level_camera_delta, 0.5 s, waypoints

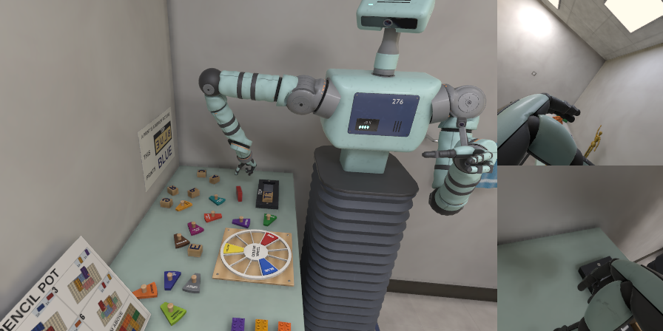R -5 628 1227, -38 90 23, 86 25 46, 37, tips 13 5 105, 13 73 106, 5 37 62. L 386 230 532, -98 -4 -22, -22 24 94, 81, tips 13 10 103, 18 -89 104, 3 -89 105. Base. Camera 710, 1 43 90, 100 -3 0

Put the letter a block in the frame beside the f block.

R388524544545449502501t500499500i500501500m500500500 L500500500 B500500500
